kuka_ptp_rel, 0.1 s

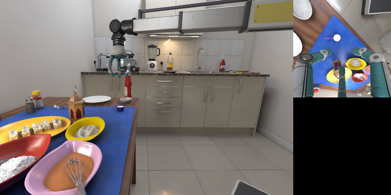R joints -22 224 208 10 -96 -123, 815 359 213, -17 12 -98, -80 56 21, 62, tips 0 -39 147, 34 20 147, -34 19 147. Torso joints 733. Camera 158 836 278, 67 -71 -23, -72 -69 2

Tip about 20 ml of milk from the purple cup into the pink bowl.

PTP_REL {A1 -0.13, A2 -0.6, A3 -0.7, A4 -0.56, A5 0.37, A6 0.07}
GRIP(62.2)
SET_torso({t1 -10.0})
